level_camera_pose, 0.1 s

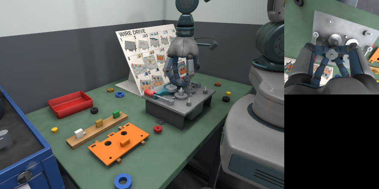R 142 253 618, 0 100 0, -96 0 -29, 34, tips 0 -27 156, 27 0 157, 0 27 157, -26 0 157. Base. Camera 364, -1 45 89, 100 1 0
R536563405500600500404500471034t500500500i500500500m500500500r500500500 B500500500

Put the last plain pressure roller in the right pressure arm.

R536565405500600500404500471019t500502500i496499499m501495498r504499498
